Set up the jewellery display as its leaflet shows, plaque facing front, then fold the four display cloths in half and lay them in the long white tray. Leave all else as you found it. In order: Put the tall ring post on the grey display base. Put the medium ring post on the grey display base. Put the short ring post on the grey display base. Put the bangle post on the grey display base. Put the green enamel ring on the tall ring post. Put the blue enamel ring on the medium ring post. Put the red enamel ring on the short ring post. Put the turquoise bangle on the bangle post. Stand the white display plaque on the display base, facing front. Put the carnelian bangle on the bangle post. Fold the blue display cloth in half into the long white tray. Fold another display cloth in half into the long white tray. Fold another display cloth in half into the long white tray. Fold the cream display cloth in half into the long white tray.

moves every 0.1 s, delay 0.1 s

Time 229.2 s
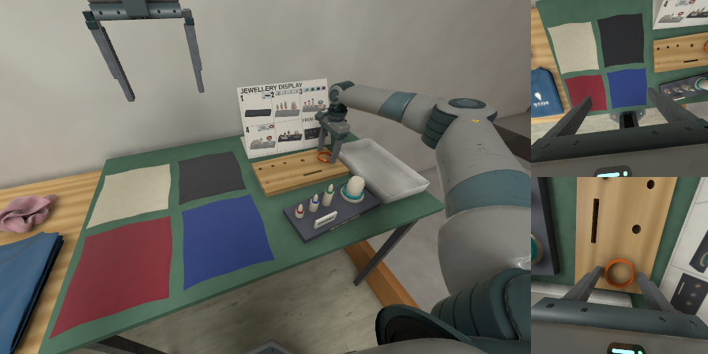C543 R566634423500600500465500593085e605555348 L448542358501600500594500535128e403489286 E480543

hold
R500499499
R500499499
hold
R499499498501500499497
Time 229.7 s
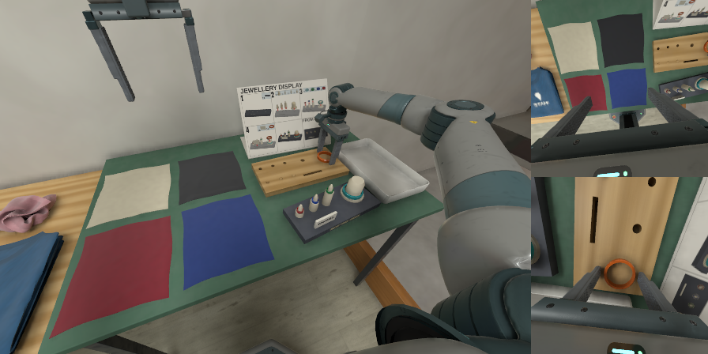C543 R566635424500600500465500593085e605556348 L448542358501600500594500535128e403489286 E480543

hold
R499498498501500500497
R500498499500500500500
R500498499500500500497
hold
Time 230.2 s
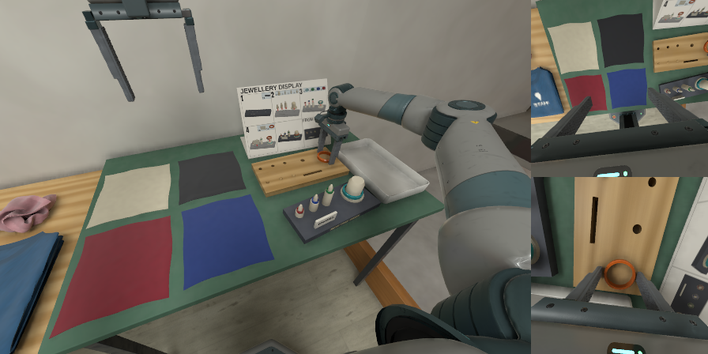C543 R565635424500600500464500593076e605556348 L448542358501600500594500535128e403489286 E480543

R500498499500500500497
hold
R499498498500500500497
R499499498
R499499498500500500497
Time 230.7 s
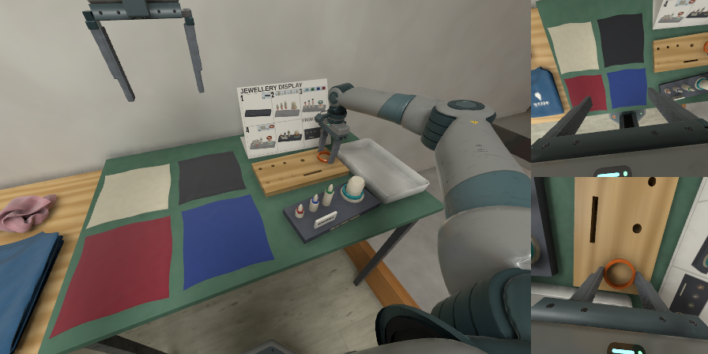C543 R565635423500600500464500593070e605556348 L448542358501600500594500535128e403489286 E480543

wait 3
R500494499
R500488499
R499479499
R499472498
R499464498e498483500
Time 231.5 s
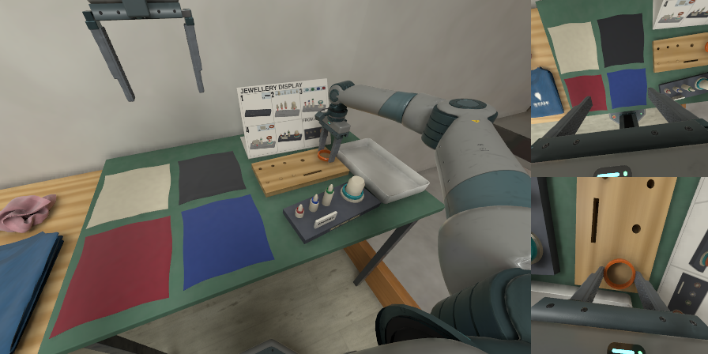C543 R565631423500600500465500593070e605554348 L448542358501600499594500535128e403489286 E480543

R500459497
R501454492
R503453484
R506463469
R510477455
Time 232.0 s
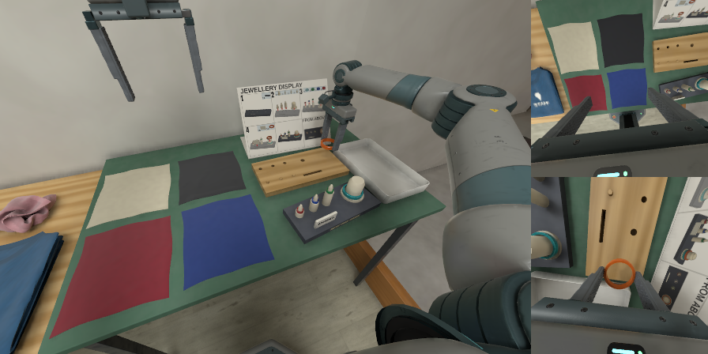C543 R566615422500600500464500593070e608547346 L448542358501600499594500535128e403489286 E480543

R512490445e541497472
R513495442
R512497442
R512498441
R512498442
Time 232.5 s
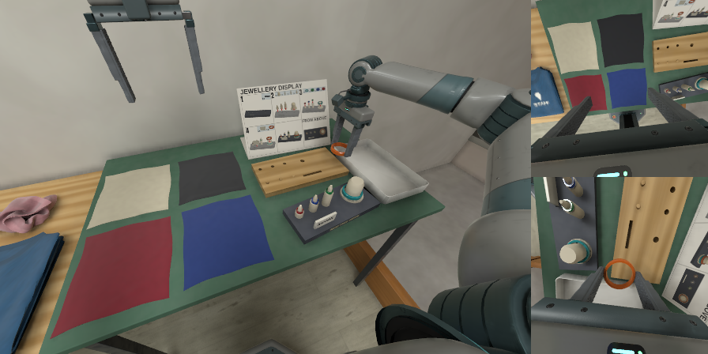C543 R571610401500600501464499593070e625546334 L448543358500600499594500535128e402489287 E480543

R513498442
R513498444
R511500448
R508506460
R504513473
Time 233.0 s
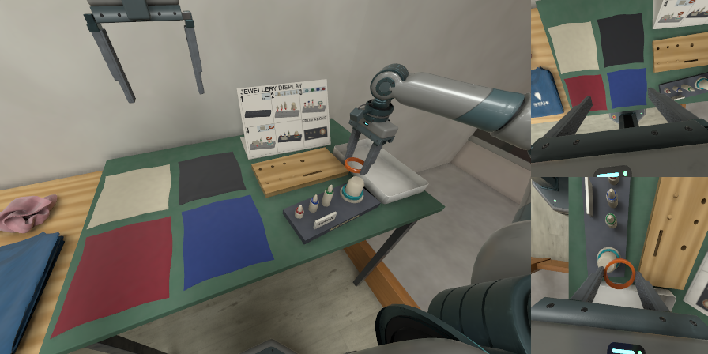C543 R577610376500600501464499593070e641549317 L448543358501600499594500535128e402489287 E480543

R502516486
R500515494
R500509498
hold
hold
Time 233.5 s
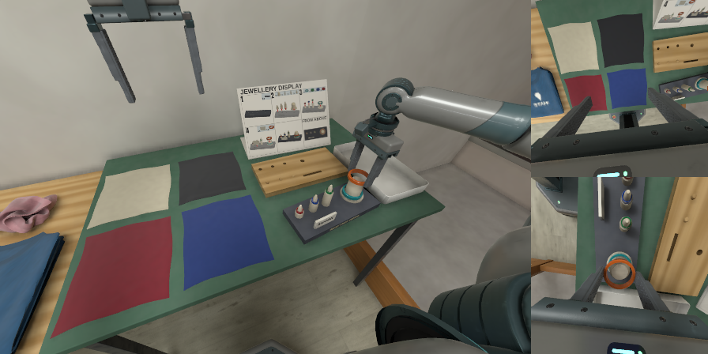C543 R578616371500600500465500593070e642551315 L448543358501600499594500535128e402489287 E480543

hold
hold
R499503499
R499508500
R499515500e498500502
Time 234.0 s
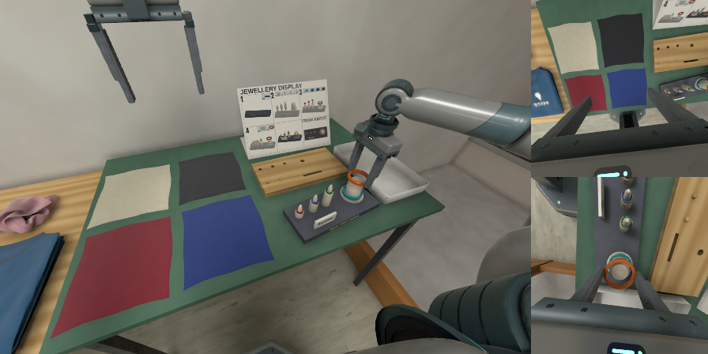C543 R578616371500600500465500594070e643551315 L448543358501600500594500535128e402489287 E480543

R500519499
R500522499
R500522498
R499519499
R499515498
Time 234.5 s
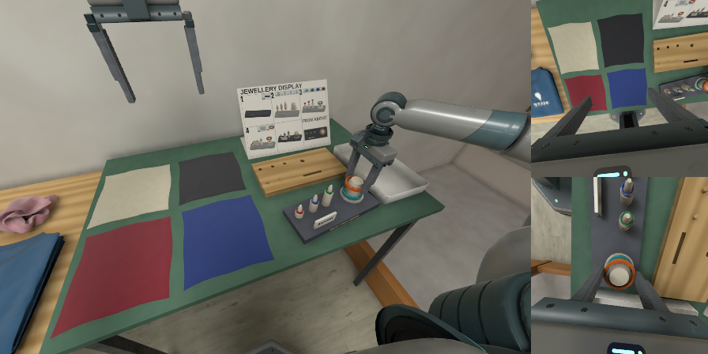C543 R578625371500600500465500594070e642553315 L448543358501600500594500535128e402489287 E480543

R499511499
R500508499
R500505499
hold
hold
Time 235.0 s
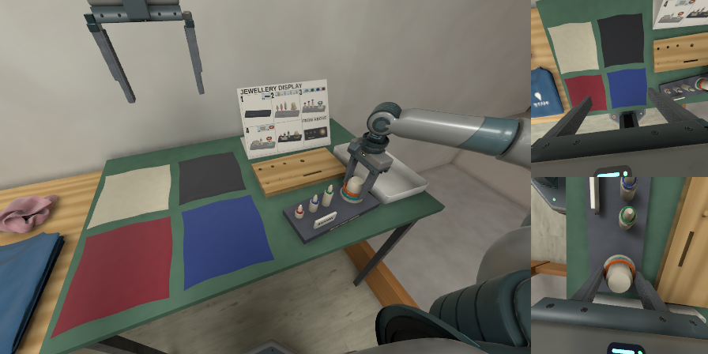C543 R578630371500600500465500593070e642553316 L448543358501600500594500535128e402489287 E480543

R499500499500500500514
hold
R499499499
hold
hold
hold
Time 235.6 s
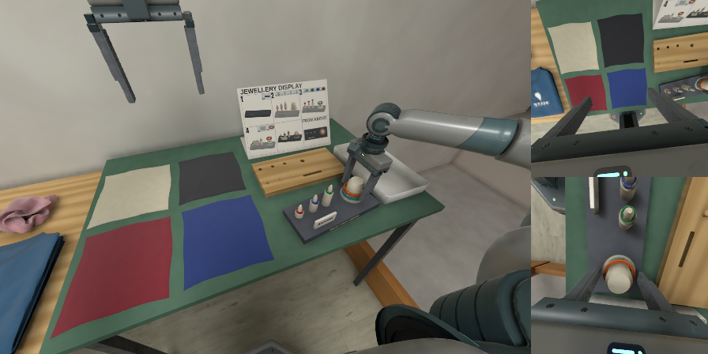C543 R578630371500600500465500593084e642554316 L448543358501600500594500535128e402489287 E480543

hold
R500494499 L499502497500498500500
R500488498 L499505495500495500493
R499478498 L498511491500491500500
R499470498 L498516488500486500493
R499464499 L497521485500482500500
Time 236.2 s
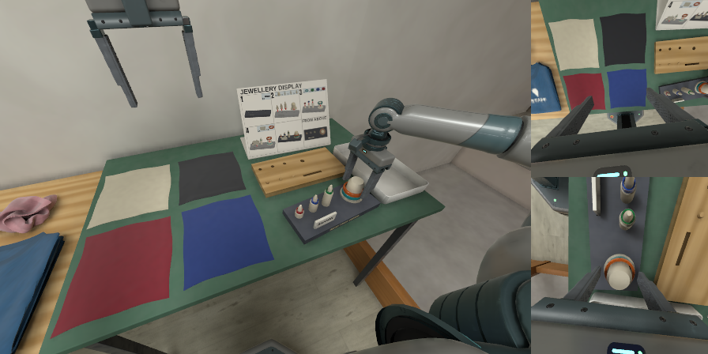C543 R578625371500600500465500593084e642553315 L448546356500600499590500543114e400489286 E480543

R499461499 L497524484500480500493
R499457499 L496526483500479500500
R496454498500500500496 L497526482500478500493
R484458494e491486511 L496526482501478500500e490498491
R470467489500500500493e486485517 L497526482501478500493e491498492
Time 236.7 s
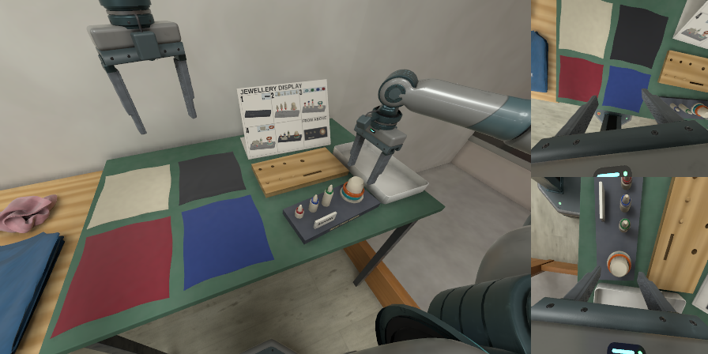C543 R577607371500600500465499594080e642549316 L447557349500600500572500569100e394489282 E480543

R457480484500501499496 L497526483500478499500e492498493
R450490483500501499495 L496526483500478499493
R446497482 L496526484500479499500
R446499482500500500496 L497526483500479500493
R447499481 L497526483500479500500
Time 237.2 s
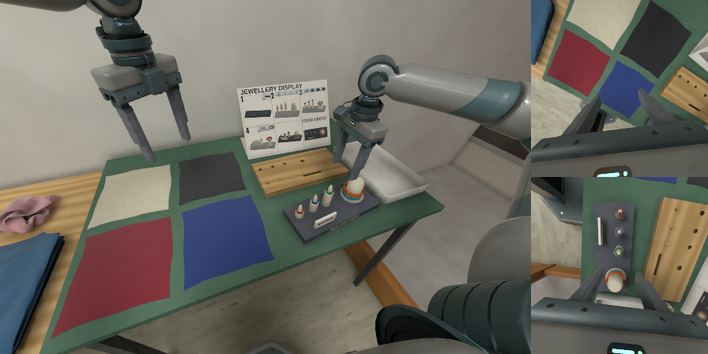C543 R556602364501600501465500594068e632544327 L446569343501600500546500589079e391488278 E480543

R447499481500501501496e466491530 L497526482500478500493
R446500481e463489530 L497526482500478500500e499497496
R446499481500501501496 L497526483500478500493e500497496
R446499481 L497526483500478500500e501497497
R446499481500500500496 L497526483500478500493e501498499
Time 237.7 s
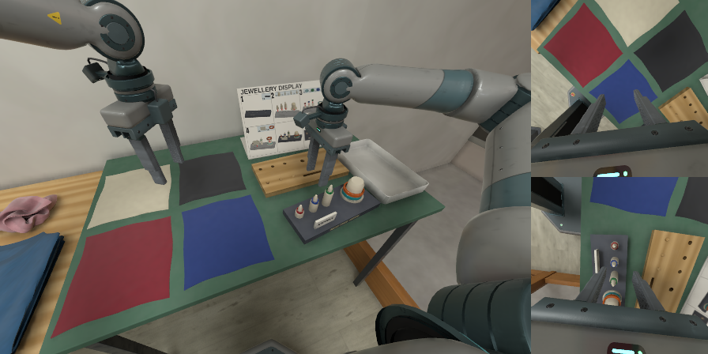C543 R536602357501600501466499594060e620540338 L445580337500600500518500598065e390487276 E480543

R446499482 L497526484500478500500e501498500
R445499481499500501496 L497527484500479500493e502499501
R446499481 L497527486500479500500
R447500481500501501496 L498527487500479500495e499506505
R449504482 L499525489501480500500e493513508
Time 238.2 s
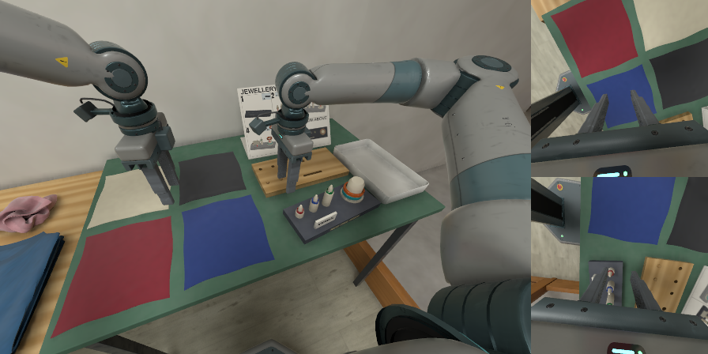C543 R513602350500600500466500594048e599536349 L444592331500600500485500599046e391485276 E480543

R453510484 L498525490501483500500e489518510
R462516487 L498527491e490520511
R472521490 L499530492500495499500e489523513
R483524493 L500532493e488528515
R490527495 L500532495e490527516
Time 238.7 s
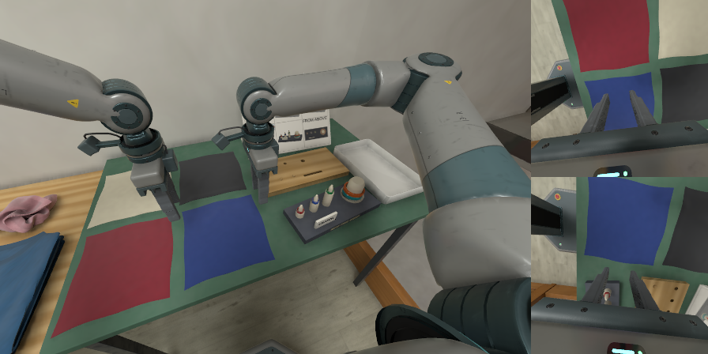C543 R496608344501600501467500594048e580536356 L444604327500600500467500594046e389491279 E480543

R494528497 L500533496e495525516
R497529498 L500533497e495528517
R499529499 L500534498e492533517
R500529499 L500533499e492534516
R500530499 L500534499e492535515
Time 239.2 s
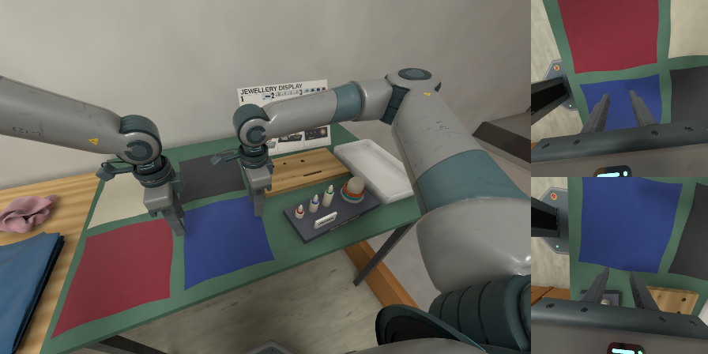C543 R493621343500600501467500594048e576543358 L443619326500600500467500594046e385503285 E480543

R500529499 L500532499e491537514
R500523499 L500527499e493532512
R500517499 L500521499
R500509499 L500512499
hold
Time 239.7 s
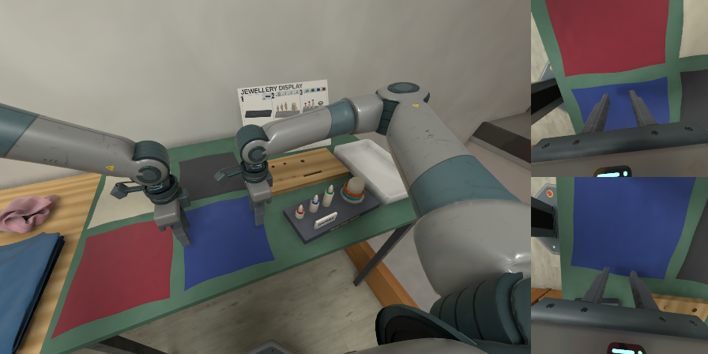C543 R494632343500600500467500594048e576550358 L443631326500600500467500594046e382516291 E480543

hold
hold
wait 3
L500498498
hold
hold
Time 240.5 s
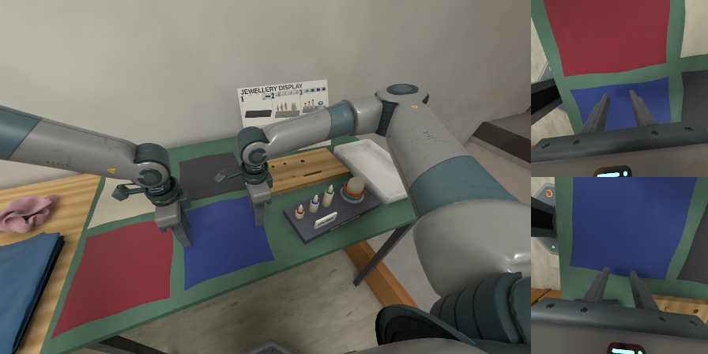C543 R494632344500600501467499594048e576551358 L443632326500600500467500594046e382517291 E480543

hold
R500504499 L501504499
R500508499 L501509499
R500514498 L501514498
R501515499 L501516498
R501515499 L501516498
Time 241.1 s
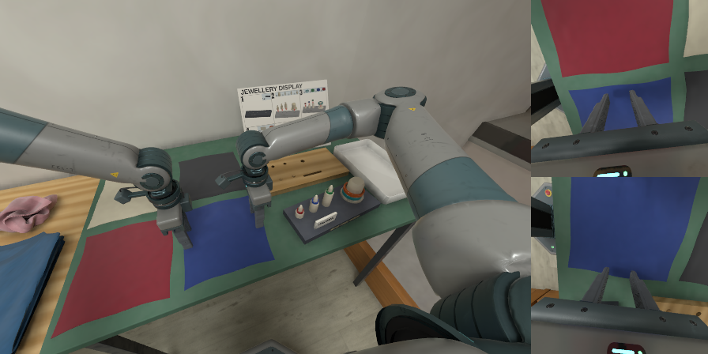C543 R493636343500600501467499594048e576553359 L444635326500600500467500594046e382518292 E480543

R501513499 L501514498e498518505
R500510499 L500511498500499501500e495520504
R500509499500499500500 L500509499e492520502
R499507499 L500507499
R500506498 L500506499
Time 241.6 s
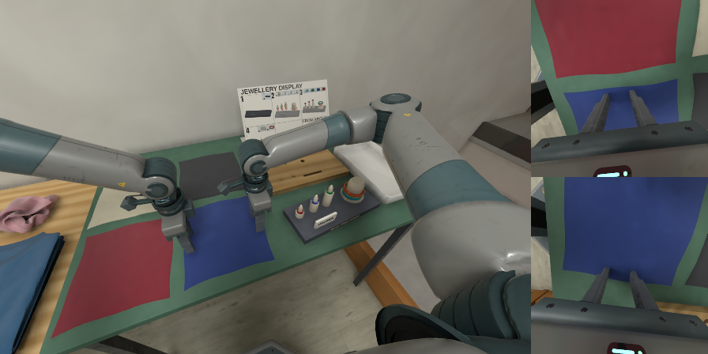C543 R494641344500600500466500594048e575557359 L444641325500600500466500594046e381526294 E480543

R500503499 L500504499
R500501499500500500497
hold
R500501499
hold
hold
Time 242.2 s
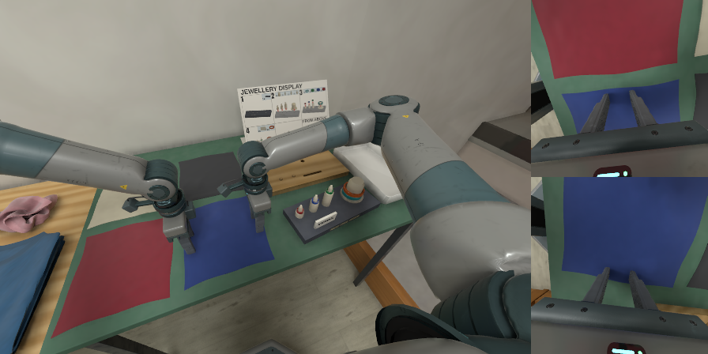C543 R494642344500600500466500594045e575557359 L444642326499600500466500594046e381527295 E480543

hold
R500501499500500500493 L500501499500500500493
hold
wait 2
R500501499500501500494 L500501499501500500493
hold
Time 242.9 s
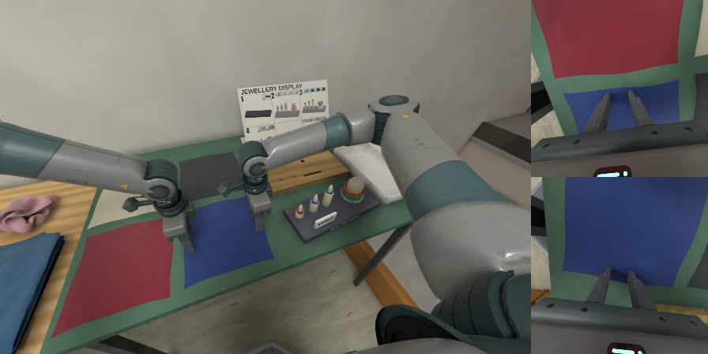C543 R494642344500600500466500594038e575557359 L444642326499600500466500594040e381527295 E480543

hold
hold
R500502499500500500493 L500501499500500500493
hold
R500502499500500500494 L500501500500500500494
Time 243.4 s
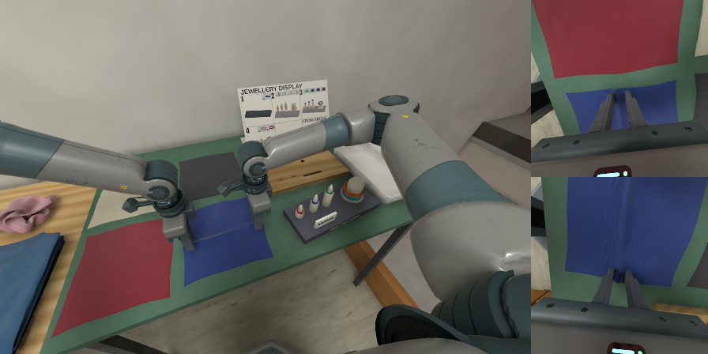C543 R494642344500600500467500594026e575557359 L444642326499600500466500594026e381527295 E480543

hold
R501502499500500500493 L500501500500500500493
hold
R501502499500500500495 L500501499500500499495
hold
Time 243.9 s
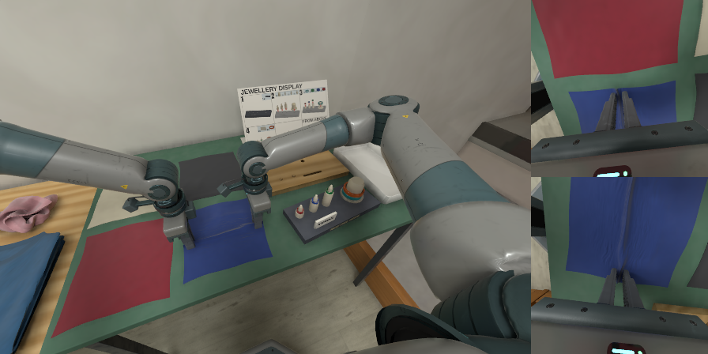C543 R494642344500600500467500594015e575557359 L444642326499600500466500594014e381527295 E480543

R501502499500500500497 L500502499501500500497
hold
R500502499500500500497 L500502499500500500497
hold
hold
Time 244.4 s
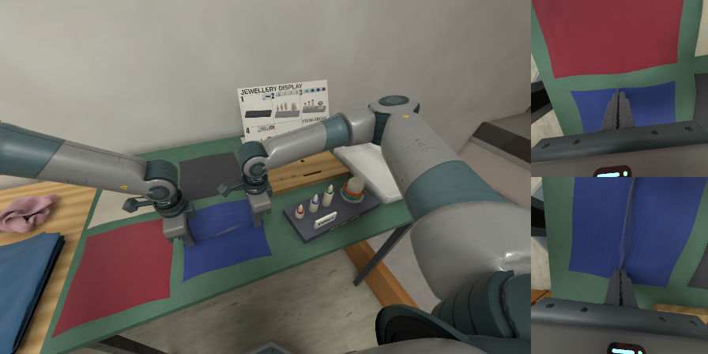C543 R493642344500600500467500594002e575557359 L444642326500600500466500594003e380528295 E480543

L500502499500500500504
hold
R501502500500500500504
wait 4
R500498500 L500497499
R500493500 L500493499
R500488499 L500487499
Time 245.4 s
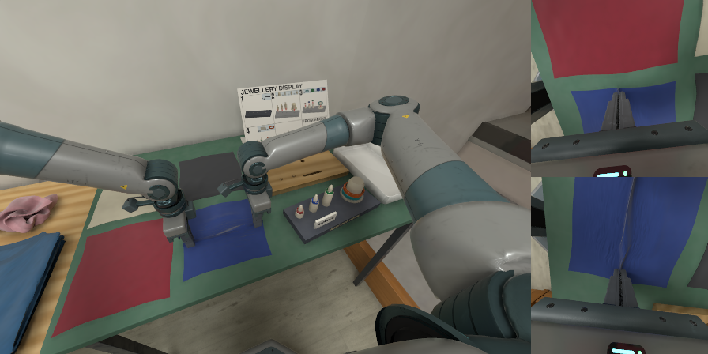C543 R494642344500600500467500594003e575557359 L444642326500600500466500594003e381527295 E480543

R501483498 L500483498
R501481498 L500481498
R501481499 L500481499
R500482499 L500482499
R500482499e501486500 L500482499
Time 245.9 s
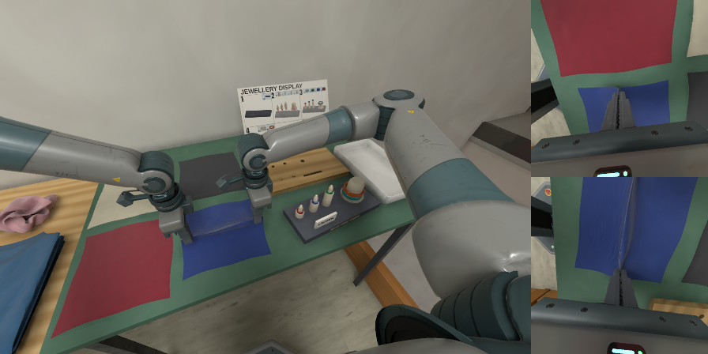C543 R494636343500600500467500594003e576554359 L444635325500600500466500594003e380523292 E480543

R500480499 L500480499
R500477499 L500477499
R500474499 L500474499e500485492
R500472498 L500473498e500484491
R500471499 L500471499e500483491
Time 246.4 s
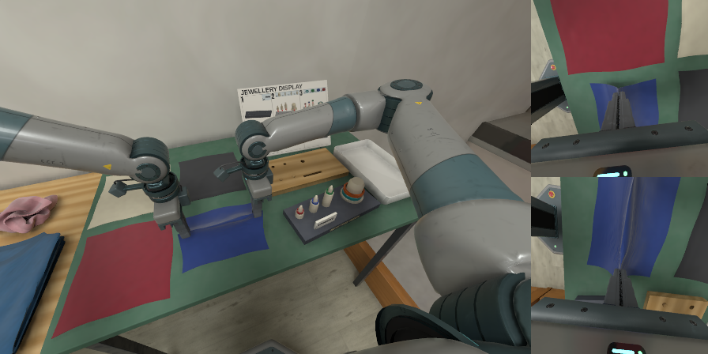C543 R494627343500600500467500594003e576548358 L444627325500600500466500594003e379518290 E480543

R500471499 L500471499
R500470499 L500471499
R500471499 L500471499
R500470499 L500471499
R500470499 L500470498
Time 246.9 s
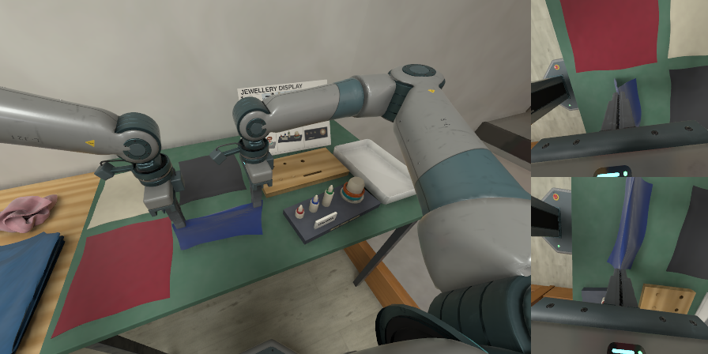C543 R494615343500600500467500594003e577540357 L444615326500600500466500594003e379511285 E480543

R500468499 L500468498
R500466499 L500465499e501483489
R500462498e500476495 L500462499
R500459498 L500459499
R500456499 L500457499
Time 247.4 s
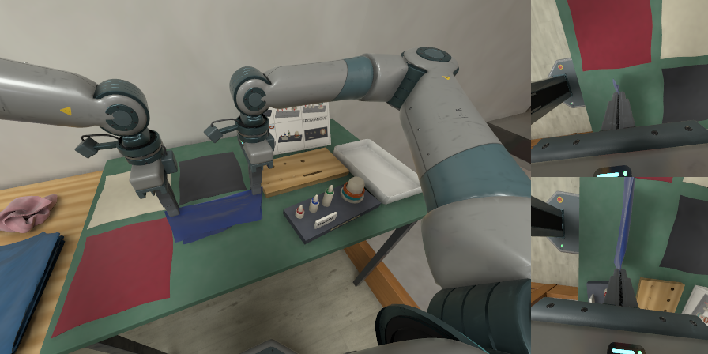C543 R494599343500600500467500594003e577530355 L444599325500600500466500594003e378501279 E480543

R500456499 L500457498
R500457499 L500457499
R500459499 L500459499e504483489
R500466499 L500466499
R500475498 L500474498
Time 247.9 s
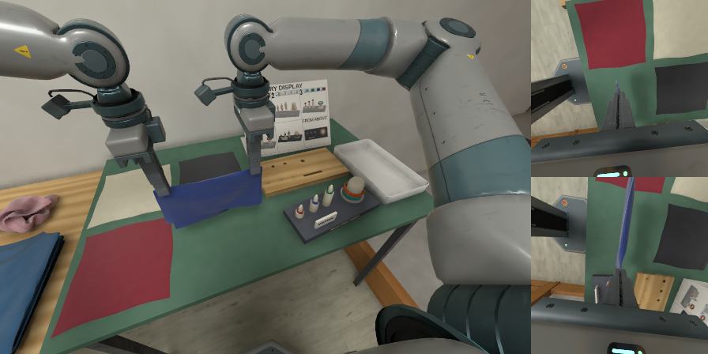C543 R494582343500600500467500594003e577522353 L444582326500600500466500594003e379496274 E480543

R500486498 L500486498
R500494499
hold
hold
hold
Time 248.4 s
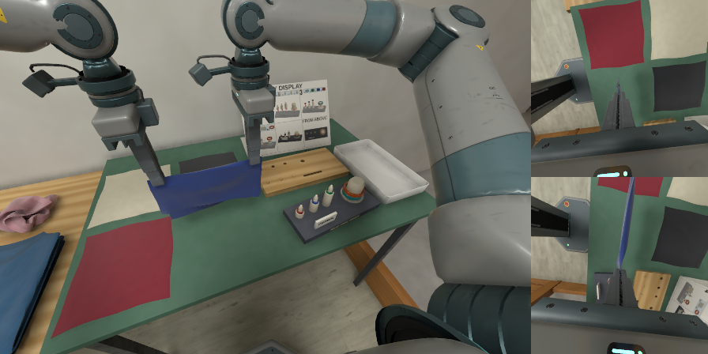C543 R494576343500600500467500594003e577519352 L444576326500600500466500594003e379493272 E480543

hold
hold
L500499499
R501500499
hold
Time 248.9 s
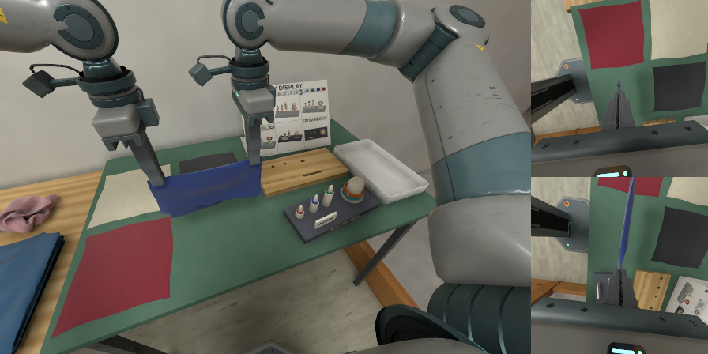C543 R494576343500600500467500594003e577519352 L444576325500600500466500594003e379493272 E480543

hold
hold
hold
hold
hold
